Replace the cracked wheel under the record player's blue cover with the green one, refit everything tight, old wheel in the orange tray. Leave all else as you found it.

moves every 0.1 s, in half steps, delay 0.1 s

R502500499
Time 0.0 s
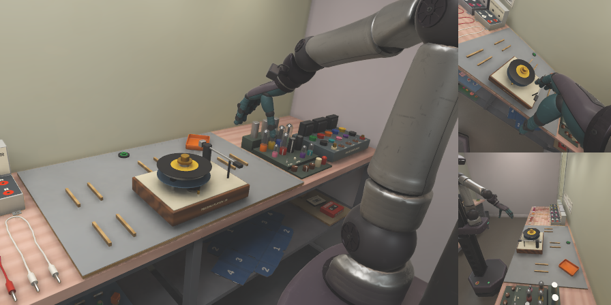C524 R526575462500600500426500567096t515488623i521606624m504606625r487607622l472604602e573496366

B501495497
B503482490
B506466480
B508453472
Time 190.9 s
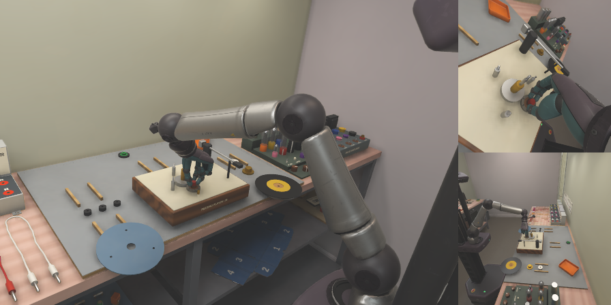C524 R488632485500600500562500578012t515532624i524559625m506559626r490540566l479539559e544551416

R503488500t500505499i499498499m500498499
R503478500t500505499i500498499m500497499r500500497
R503468500t500506498i500497499r500500497l500500498
R501468494l500500498
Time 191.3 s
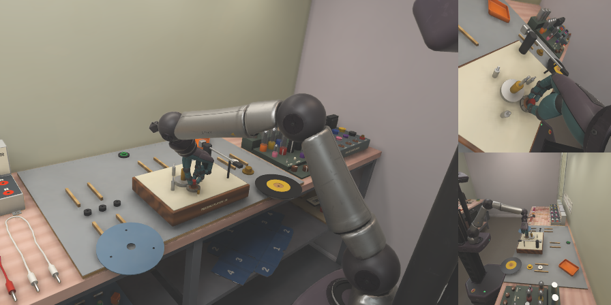C524 R488631485500600500562500578010t515534624i524558625m506559625r490540563l479540556e544551416

R489474475501492502500t500507498i499496499m499496499r500500497l500501498
R479484450500484500500r500500497l501501498
R469496432500476500500t501507498m500495498l500501498
R467506426500476500500t501508498r499501498l500501498e503490466
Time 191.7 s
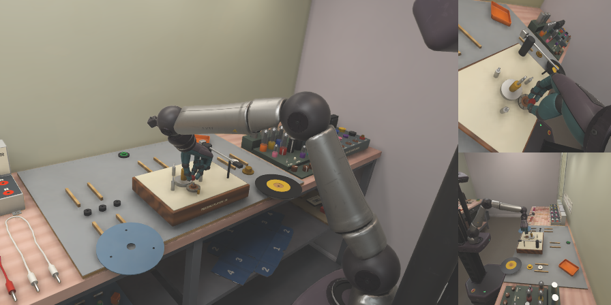C524 R486626481500600500559500580009t515534624i524557625m506558625r491540559l479540554e546549414

R473518442500480500500l500501498
R482526460500486500500i499496499r500501498
R492534481r500501499
R498538491t500509497
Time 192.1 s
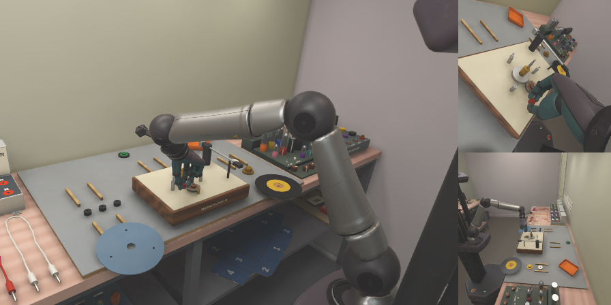C524 R481629471500600500549500587009t515534624i524557625m507558625r490541557l478542551e546548410

R500538497
R502536499t500508498r500501499
R503524500
R504512499
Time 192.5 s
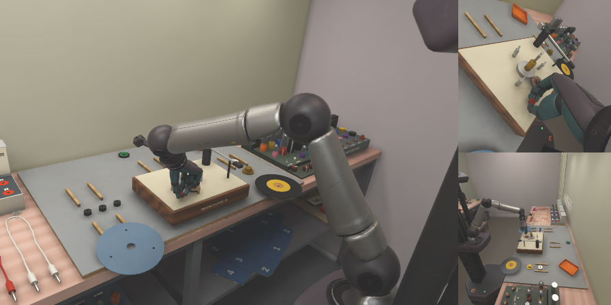C524 R480635470500600500548500588009t515534624i524557625m507558625r490542556l479542551e544549410

hold
hold
R503500500t500507498i500497499m499496499
Rt500505499i500498499m500497499
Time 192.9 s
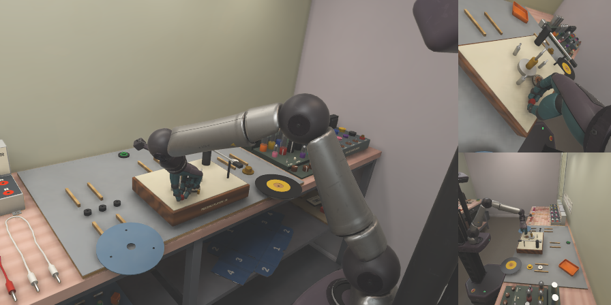C524 R480637470500600500548500588009t515534624i524557625m507558625r490542556l479542551e544550411

R503500500500502500500t500502500i500499500m500499500
R503500500500504500500t500499500i499501500m500501500
Rt500497500i499503500m500503500
R502500499501504502500t500495500i500505500m500505500
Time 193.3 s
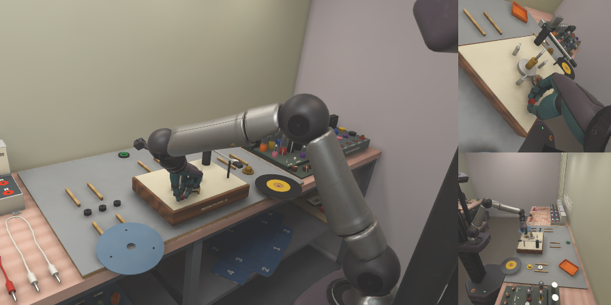C524 R480637470500600500549500587010t515533624i524558625m506559626r490542556l479542551e544550411

Rt500489500i500511500m500511500r500500503l500499501
R503494500t500491500i500507500m500508500r500499504l500498505
R503470500500500500500t500483500i500511500m500515499r500498507l500499504
R505446503500502500500t500491500i500505500m500507500l500499503
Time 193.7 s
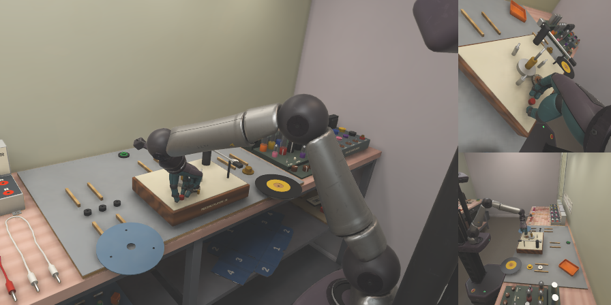C524 R480637470500600500550500586028t515525624i523567625m506568625r490542558l478540553e543550411

R514438520500512500500t500488500i500513500m500512500r500500503l500500502
R525450539500524500500t500494500r500500502
R533470558500536500500i500508500r500500502l500500502
R535488567500540500500
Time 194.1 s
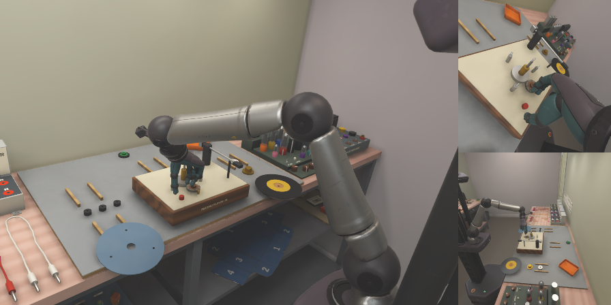C524 R482628472500600500555500583054t515512624i523580625m506581625r490541564l478540557e545549411

R533504561500538500500r500500502l500500502e475526529
R528516549500532500500l501500501e476526525
R519528529l501499501e480520517
R512534514500510500500
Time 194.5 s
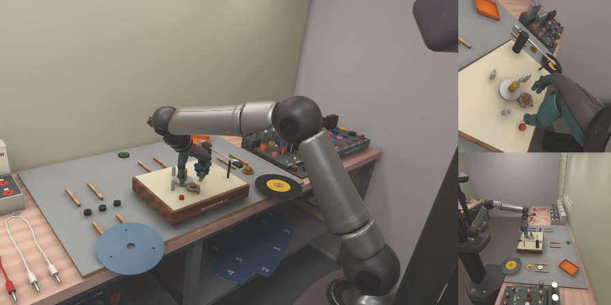C524 R487628483500600500572500569057t515511624i524583625m506583625r490540566l478540559e542553416

R504538505500504500500
R503538500500504500500t500506500i500494500m500494500
R503528500500502500500t500502500i500499500m500499500
R503516500500498500500t501507500i500497500m500497500r500500499
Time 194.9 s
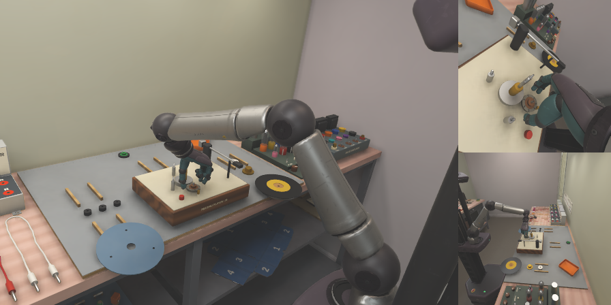C524 R488634485500600500576500565055t515512624i524581626m506582625r490540566l479539559e539555418

Rt500504500i500495500m500495500
Rt500504500i500495500m500495500
Rt500504500i500495500m500495500
Ri500496500m500496500
